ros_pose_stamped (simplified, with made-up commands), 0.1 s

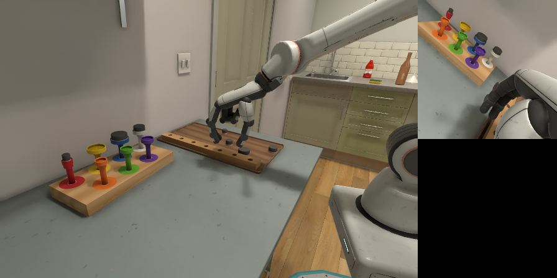R 518 -83 962, 5 1 -100, 100 -8 4, 51, tips 21 30 177, 34 103 178, 9 103 178, -14 57 94, -31 56 85. Base. Camera 405 593 1248, 24 -89 -39, -96 -27 3
pose: {position: {x: 0.5184, y: -0.0831, z: 0.9618}, orientation: {x: 0.736, y: 0.676, z: 0.021, w: 0.011}}
gripper: {position: 0.0513}
thumb: {thumb_x: 0.0214, thumb_y: 0.0302, thumb_z: 0.1767}
index: {index_x: 0.0340, index_y: 0.1026, index_z: 0.1776}
middle: {middle_x: 0.0091, middle_y: 0.1028, middle_z: 0.1779}
ring: {ring_x: -0.0139, ring_y: 0.0569, ring_z: 0.0937}
little: {little_x: -0.0305, little_y: 0.0558, little_z: 0.0850}
base: {forward: 0.0000, left: 0.0000, turn_left: 0.000}

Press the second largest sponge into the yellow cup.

pose: {position: {x: 0.4976, y: -0.1332, z: 0.9459}, orientation: {x: 0.741, y: 0.671, z: 0.015, w: 0.012}}
gripper: {position: 0.0518}
thumb: {thumb_x: 0.0215, thumb_y: 0.0300, thumb_z: 0.1768}
index: {index_x: 0.0336, index_y: 0.1031, index_z: 0.1778}
middle: {middle_x: 0.0092, middle_y: 0.1029, middle_z: 0.1779}
ring: {ring_x: -0.0140, ring_y: 0.0572, ring_z: 0.0933}
little: {little_x: -0.0303, little_y: 0.0559, little_z: 0.0851}
